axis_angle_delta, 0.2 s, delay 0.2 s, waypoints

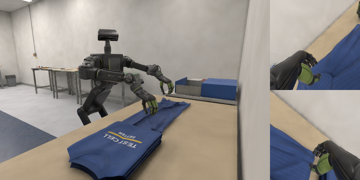R 659 -362 897, 12 1 -99, 99 0 12, 32, tips 15 23 124, 21 71 125, 4 70 125, -13 71 122, -27 73 109. L 614 -1 936, 17 -3 -99, -97 18 -17, 32, tips 15 -23 124, 21 -70 126, 4 -71 125, -13 -71 122, -27 -72 109. Base. Camera 1037 -1113 1202, -53 82 -21, 84 54 0

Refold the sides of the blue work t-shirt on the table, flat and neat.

right position: 1.0 -0.4 -0.9; rotation: -0.24 -0.92 -0.31 0.5; gripper: 3.2; thumb: 0.0 -0.1 0.0; index: 0.0 0.1 0.0; middle: 0.0 0.0 0.0; ring: 0.0 -0.1 0.0; little: -0.1 -0.1 0.0
left position: -0.1 -0.2 0.0; rotation: 0.20 0.84 -0.51 1.0; gripper: 3.3; thumb: 0.0 0.0 0.0; index: 0.0 -0.1 0.0; middle: 0.0 0.0 0.0; ring: 0.0 0.1 0.0; little: 0.0 0.0 0.0
base: 0.0 0.0 0.0
